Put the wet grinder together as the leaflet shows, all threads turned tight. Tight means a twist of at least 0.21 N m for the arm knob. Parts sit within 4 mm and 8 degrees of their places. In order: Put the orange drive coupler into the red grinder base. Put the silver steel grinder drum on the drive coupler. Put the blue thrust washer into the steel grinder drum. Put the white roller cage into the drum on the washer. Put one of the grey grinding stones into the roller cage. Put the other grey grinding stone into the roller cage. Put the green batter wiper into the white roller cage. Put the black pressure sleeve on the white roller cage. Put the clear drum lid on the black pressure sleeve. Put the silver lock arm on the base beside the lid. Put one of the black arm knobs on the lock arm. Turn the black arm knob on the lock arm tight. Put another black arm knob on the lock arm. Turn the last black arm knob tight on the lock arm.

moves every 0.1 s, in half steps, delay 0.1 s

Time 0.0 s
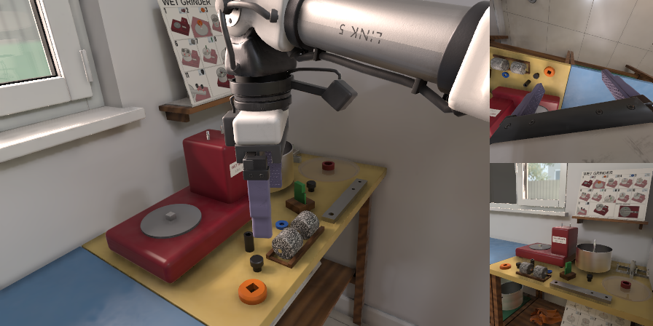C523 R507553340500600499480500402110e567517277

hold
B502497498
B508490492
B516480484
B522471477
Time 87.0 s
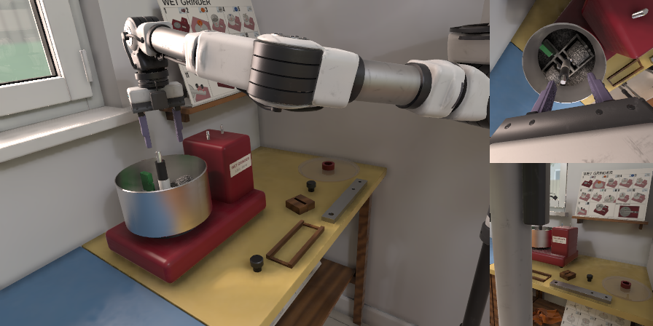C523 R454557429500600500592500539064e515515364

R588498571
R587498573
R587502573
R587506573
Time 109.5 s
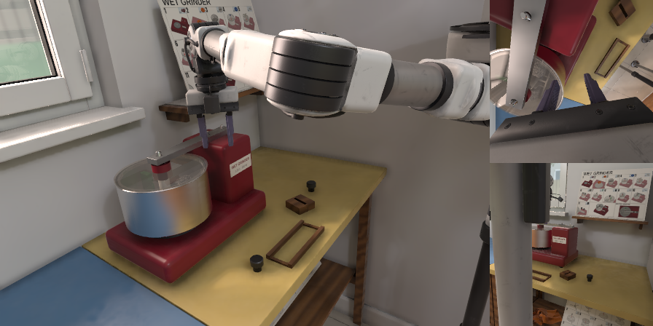C523 R484564429500600500600500507048e520514349

R532562441500428498500e530524437
R528564442500428500500e532522441
R525566444500428500500
R523570446500428498500
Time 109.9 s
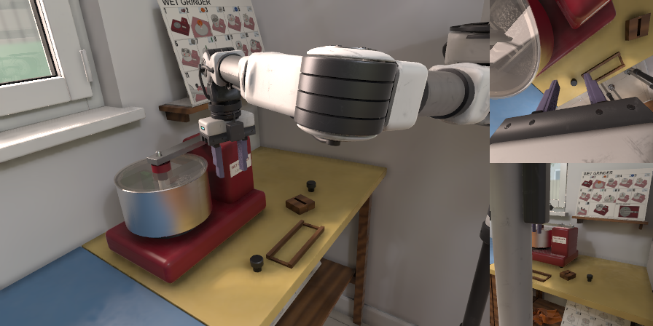C523 R490576417499600500583500556048e527518336

R519572448500428498500
R517572447500428500500
R515572449500430500500
R513574449500430500500
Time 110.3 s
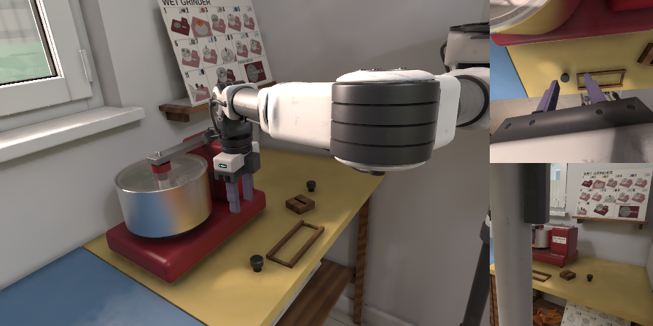C523 R495592406500600500544500590048e533523326

R511572453500432500500
R510566457500436500500
R507552467500450500500
R504536476500466500500
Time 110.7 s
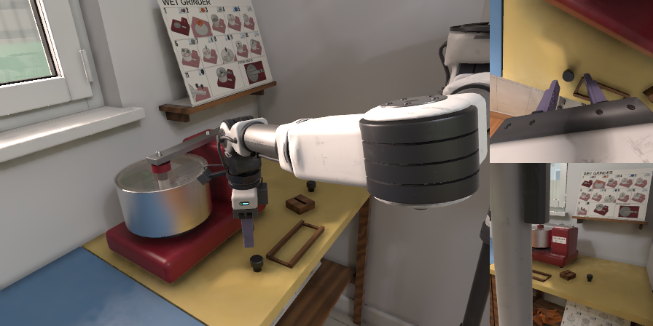C523 R497606396500600500498500600048e539529319

R501518490500484500500
hold
R500500500
hold
hold
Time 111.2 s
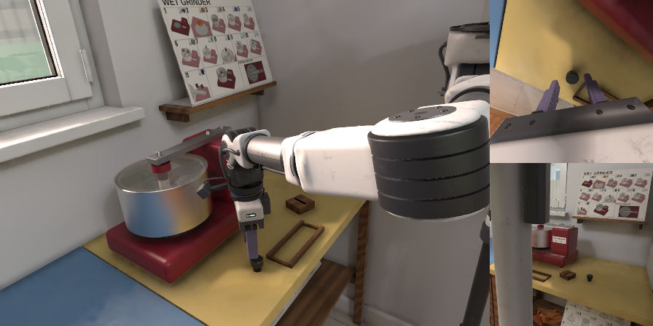C523 R497609394500600500487500599048e541531318

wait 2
R508514501500498500500
R516532502
R514544501
R508546503e498532504
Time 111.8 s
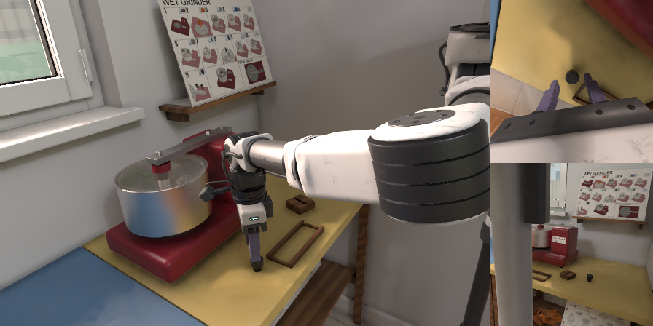C523 R499613394500600500486500599048e541533317

R504538502
R502526500
R500512498
hold
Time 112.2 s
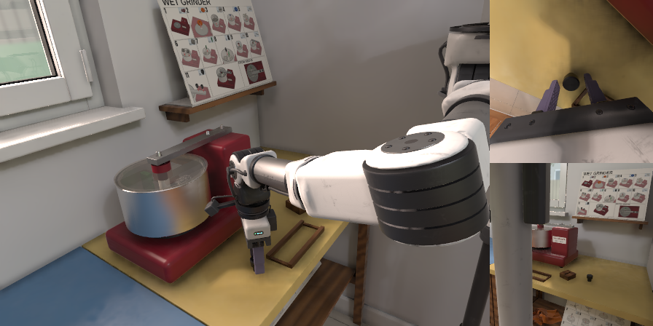C523 R500620395500600500486500599048e541538318

hold
R500500500500500500469
hold
hold
hold
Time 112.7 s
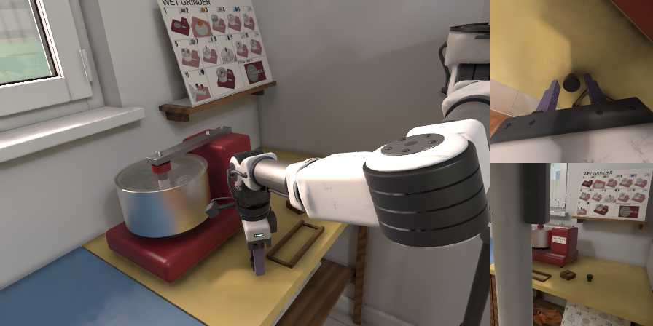C523 R500621395500600500486500599044e541538318

hold
hold
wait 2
R497478506500498500500
R495454514500492500500
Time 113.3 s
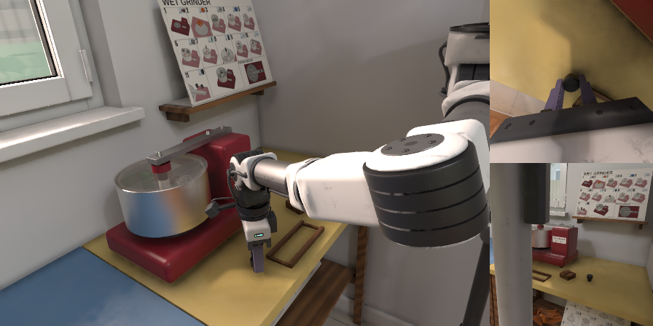C523 R500621395500600500486500599028e541538318

R489430529500478498500
R486416545500464498500
R480410556500456500500
R480410560500454500500
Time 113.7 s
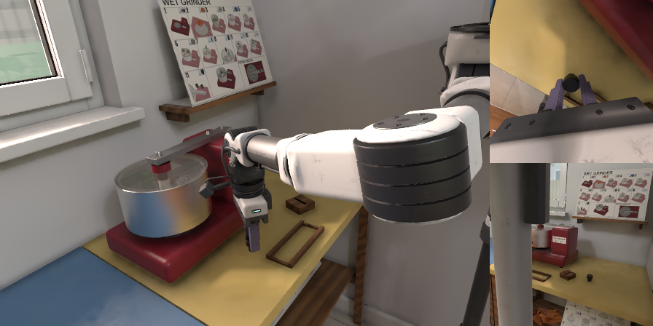C523 R498608400500600500472500596028e538532321

R478412562500454500500
R476414564500456500500
R472414566500456500500
R470414565500454500500
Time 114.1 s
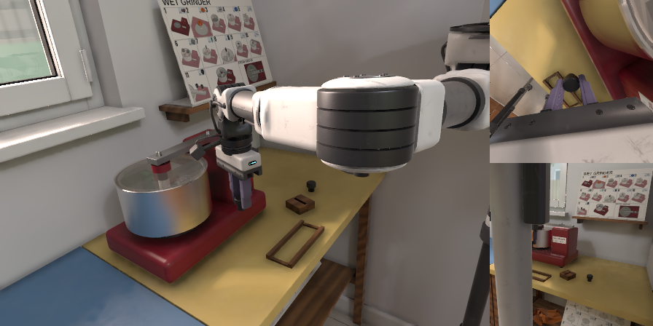C523 R493589413500600500442500582028e530523331

R466414563500454500500
R464414561500454500500
R460418562500456500500
R457422566502456500500
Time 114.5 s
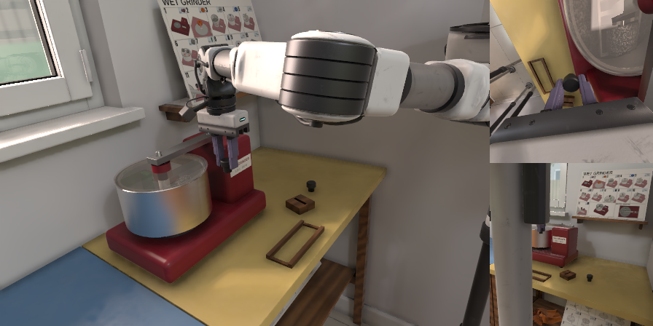C523 R486571426500600500419500558028e523513344

R459430572500454500500e476470582
R464438583500454500500
R471454590500458502500
R477466588500460502500
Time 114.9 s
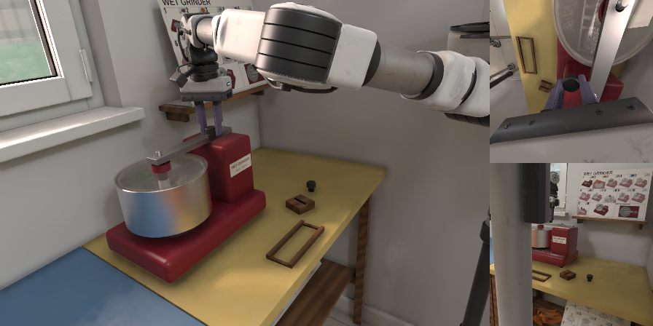C523 R477556441501600500404501528028e518506361

R483478571500468502500
R489488551502478502500
R496496526
R499498508500496500500
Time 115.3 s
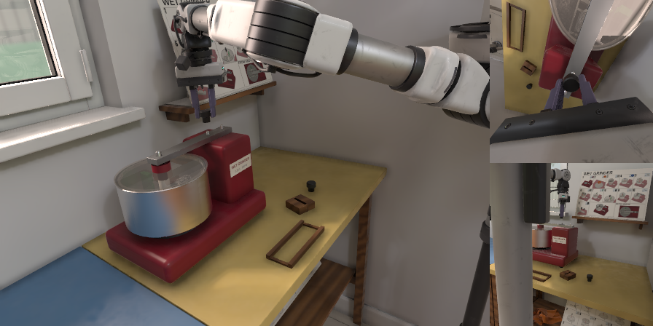C523 R473551456500600500400500505028e515503377

R500500500
hold
hold
hold
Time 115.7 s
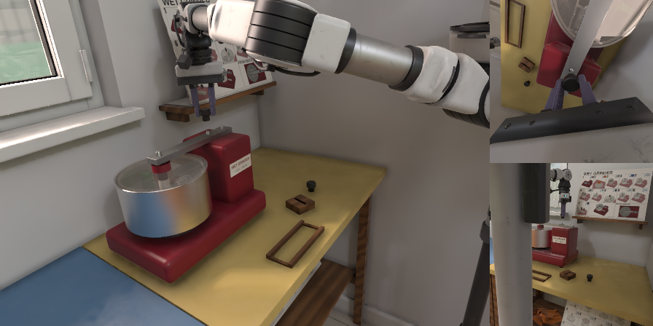C523 R473550458500600500400500504028e515503378

hold
R500516500
R500532500
R500538500
R500530500
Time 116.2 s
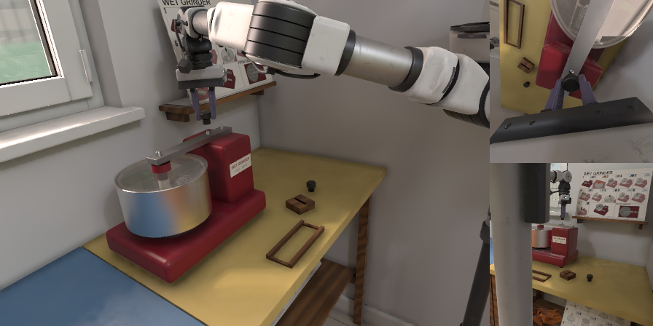C523 R473554457500600500400500504028e515504378

R500522500
R500516500
hold
hold
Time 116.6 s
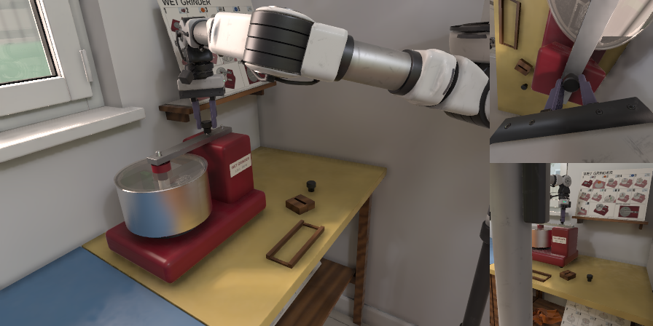C523 R473559457500600500400500503028e514506377

R502504500500546500500
R502504500500590500500
R500504500500610500500
R500504502500610500500
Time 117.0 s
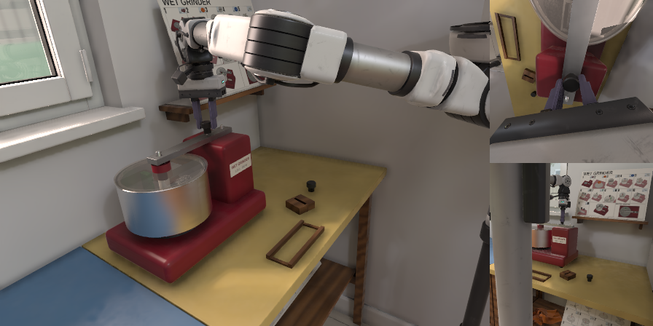C523 R473559457500600500406500533028e514508377

R500504502500612500500
R500504502500612500500
R500504502500612500500
R500504502500612502500
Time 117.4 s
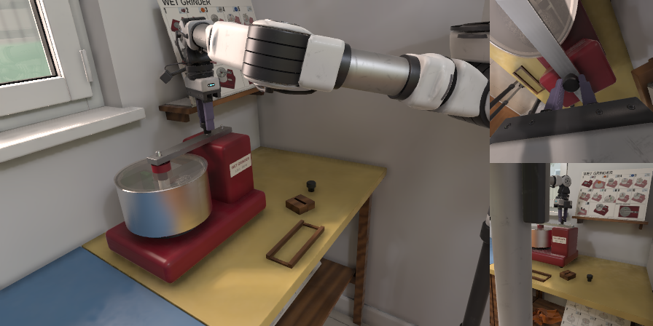C523 R473559457500600500458500591028e513511377

R500504502500612502500e496518500
R500504504500612500500
R500504504500612500500
R500504504500614500500
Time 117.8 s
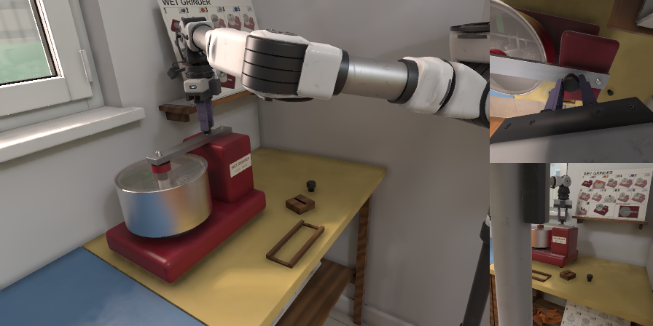C523 R473559457500600500535500594028e512514377

R500504504500614500500
R500504504500612500500
R499504506500612502500
R501504506500612502500
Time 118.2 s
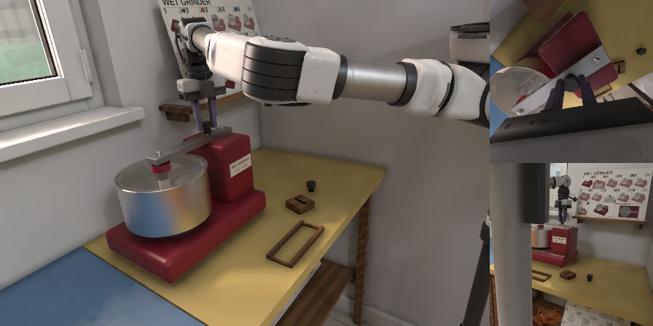C523 R473559457501600500592500540028e512516377

R501504506500612500500
R501504506500612500500
R501504506500614500500
R503504506500614500500
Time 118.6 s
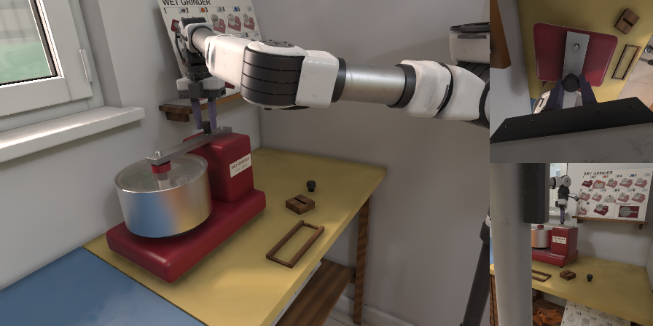C523 R473559457500600500593500463028e512517377

R503504506500612500500e498516502
R504504504500612500500
R504504504500614500500e500498500
R504504504500614500500e502486500
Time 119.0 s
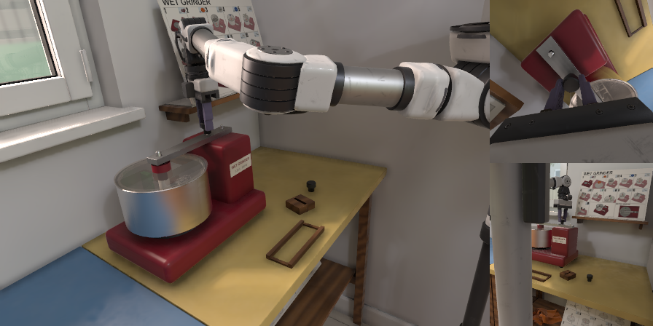C523 R473559457500600500538500408028e511519378

R504504504500612500500
R504504504500612500500
R504502502500612500500
R504502502500606500500
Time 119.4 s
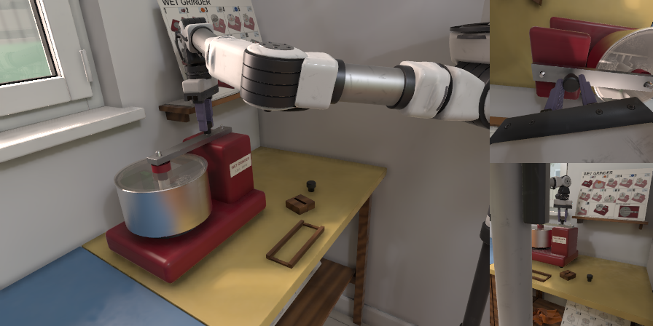C523 R473559457500600500460500408028e511518378

R504502502500568500500
R504502502500528500500
hold
hold
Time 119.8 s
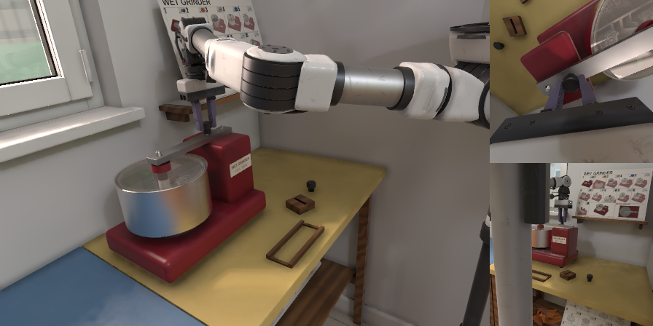C523 R473559457500600500421500438028e511519378

R504502502500500500511
hold
hold
hold
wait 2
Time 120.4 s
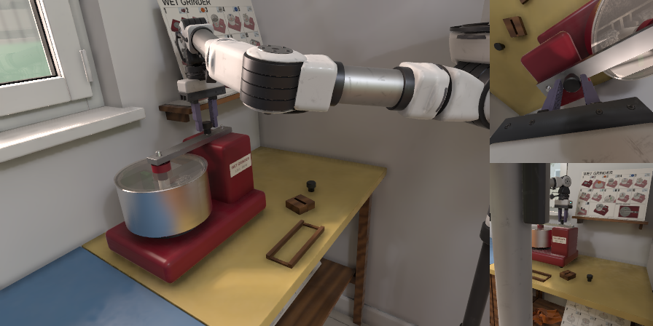C523 R473559457500600500421500439035e511519378

R498500498500494500500
R498500500500456500500
R500500500500416500500
R502500500500396500500
